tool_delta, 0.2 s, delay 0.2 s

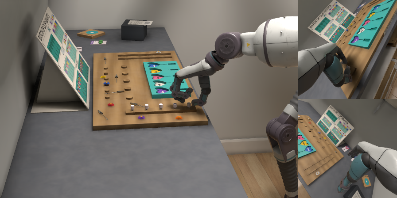R -13 413 2168, 0 100 0, -88 0 -47, 119, tips 21 -14 152, 30 130 154, 6 130 155. L 122 655 1471, -12 99 -10, 91 7 -41, 10, tips 24 -37 133, 26 -80 135, 8 -54 93. Camera 696, 0 40 92, 100 0 0

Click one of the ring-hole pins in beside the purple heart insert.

R500500500 L501500505500500500496t500496500i500504500m500500500
